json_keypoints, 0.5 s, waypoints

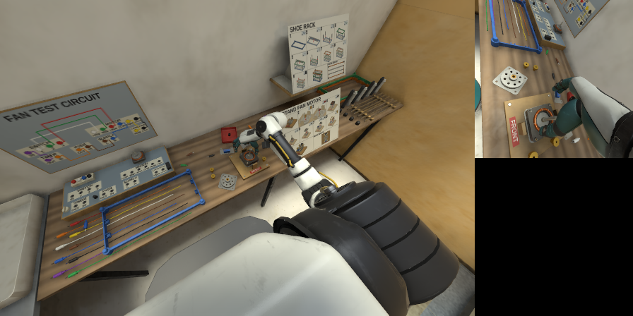R 450 -309 932, -1 -1 -100, 68 73 -1, 87, tips 15 -3 124, 24 98 125, 6 101 125, -10 40 66, -21 39 60. Base. Head -29 55. Camera 54 -38 1553, 50 -28 -82, -49 -87 0
{"arm": {"points": [451.2, -308.2, 1052.2, 414.0, -348.1, 932.7, 487.0, -270.0, 931.7], "thumb": [15.4, -2.5, 124.0], "index": [23.8, 97.5, 125.5], "middle": [6.2, 101.2, 125.0], "ring": [-9.9, 40.0, 65.9], "little": [-21.0, 39.0, 59.9]}, "base": [0.0, 0.0, 0.000], "head": [-0.507, 0.958]}

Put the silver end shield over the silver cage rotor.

{"arm": {"points": [404.3, -175.4, 968.8, 370.0, -215.4, 849.1, 437.4, -136.3, 848.5], "thumb": [15.4, -2.4, 123.9], "index": [23.8, 96.4, 125.6], "middle": [6.2, 96.7, 124.8], "ring": [-10.0, 39.9, 65.8], "little": [-20.6, 39.0, 60.0]}}
